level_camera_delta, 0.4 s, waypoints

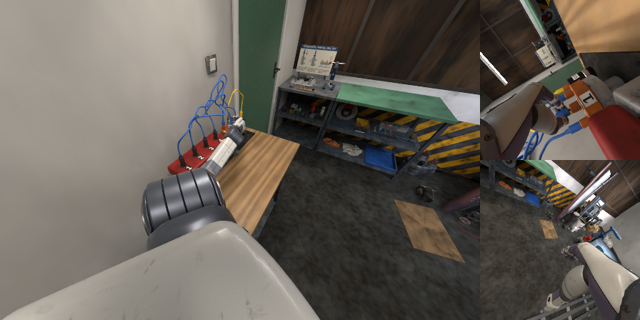R 522 344 44, 0 100 0, 90 0 44, 96, tips 15 -12 123, 21 106 124, 4 106 125, -13 107 122, -28 104 102. L -49 489 819, -56 22 80, -83 -5 -56, 9, tips 16 -33 125, 22 -58 128, 7 -56 127, -12 -51 121, -28 -49 109. Base. Head 64 43. Camera 662, 0 68 73, 100 0 0

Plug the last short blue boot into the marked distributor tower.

R500500502500500500500 L500518500499500495491t507448468i497535482m498517491r501504498l501500500 B500500500
